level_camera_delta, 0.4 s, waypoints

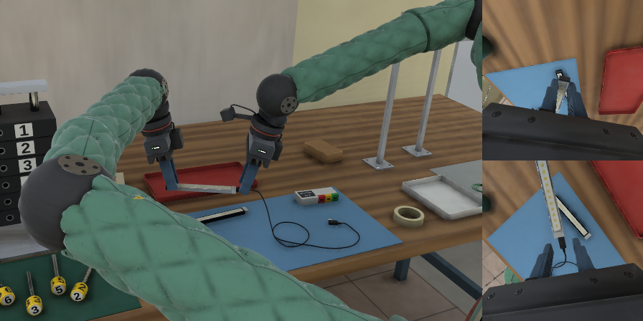R 41 587 1127, -26 96 0, 1 0 100, 35. L -114 591 1125, 26 97 0, 0 0 100, 17. Camera 693, 2 43 90, 100 -6 0

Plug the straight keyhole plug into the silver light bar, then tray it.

R532439495500500500500 L500499506500500500483
